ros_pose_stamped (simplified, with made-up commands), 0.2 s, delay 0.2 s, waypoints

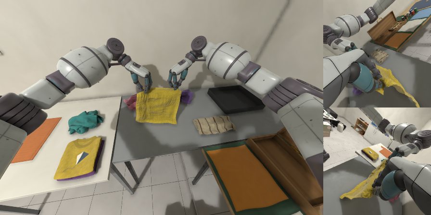R 779 -202 1058, -3 13 -99, -22 97 13, 0, tips 21 48 153, 31 62 155, 7 60 153. L 778 -9 1058, -3 -11 -99, 33 94 -11, 0, tips 22 -45 154, 31 -66 155, 5 -64 156. Base. Head -10 42. Camera 213 -15 1414, 73 -13 -67, -17 -98 0
right_pose: {position: {x: 0.7786, y: -0.2024, z: 1.0584}, orientation: {x: 0.111, y: -0.992, z: -0.064, w: 0.007}}
right_gripper: {position: 0.0000}
right_thumb: {thumb_x: 0.0212, thumb_y: 0.0477, thumb_z: 0.1532}
right_index: {index_x: 0.0306, index_y: 0.0617, index_z: 0.1547}
right_middle: {middle_x: 0.0066, middle_y: 0.0604, middle_z: 0.1525}
left_pose: {position: {x: 0.7781, y: -0.0090, z: 1.0583}, orientation: {x: -0.169, y: -0.984, z: 0.055, w: 0.006}}
left_gripper: {position: 0.0000}
left_thumb: {thumb_x: 0.0218, thumb_y: -0.0450, thumb_z: 0.1538}
left_index: {index_x: 0.0312, index_y: -0.0659, index_z: 0.1550}
left_middle: {middle_x: 0.0050, middle_y: -0.0635, middle_z: 0.1556}
base: {forward: 0.0000, left: 0.0000, turn_left: 0.000}
head: {pan: -0.175, tilt: 0.734}

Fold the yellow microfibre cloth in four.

right_pose: {position: {x: 0.7800, y: -0.2006, z: 1.0824}, orientation: {x: 0.112, y: -0.992, z: -0.059, w: 0.009}}
right_thumb: {thumb_x: 0.0258, thumb_y: 0.0825, thumb_z: 0.1370}
right_index: {index_x: 0.0278, index_y: 0.0373, index_z: 0.1429}
right_middle: {middle_x: 0.0070, middle_y: 0.0524, middle_z: 0.1480}
left_pose: {position: {x: 0.7799, y: -0.0044, z: 1.0823}, orientation: {x: -0.175, y: -0.983, z: 0.052, w: 0.008}}
left_thumb: {thumb_x: 0.0262, thumb_y: -0.0826, thumb_z: 0.1368}
left_index: {index_x: 0.0284, index_y: -0.0420, index_z: 0.1441}
left_middle: {middle_x: 0.0073, middle_y: -0.0492, middle_z: 0.1475}
base: {forward: -0.0001, left: 0.0000, turn_left: 0.000}
head: {pan: -0.176, tilt: 0.735}
